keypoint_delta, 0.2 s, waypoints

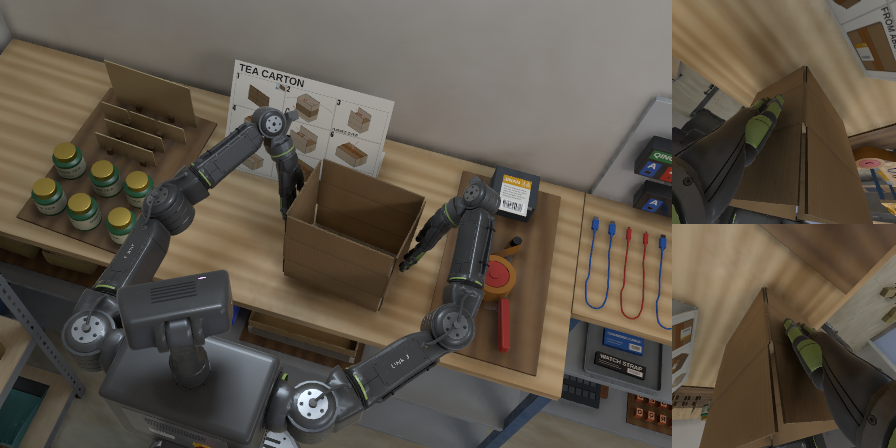R 235 1375 837, -93 27 26, 13 89 -43, 28, tips 55 104 75, 27 142 99, 4 151 104, -17 145 97, -39 121 88. L 63 1372 904, 85 27 -46, 40 -89 20, 28, tips 55 -104 74, 27 -144 96, 5 -151 104, -17 -145 97, -40 -122 85. Base. Camera 1582, 6 85 52, 100 -7 0

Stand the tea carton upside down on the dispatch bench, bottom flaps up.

R509475486501497501501493515t501500500i500500499m500496504r500500500l499502497 L482477495502497503511493512t501500500i500500500m500506506r500500500l500500500 B500500500
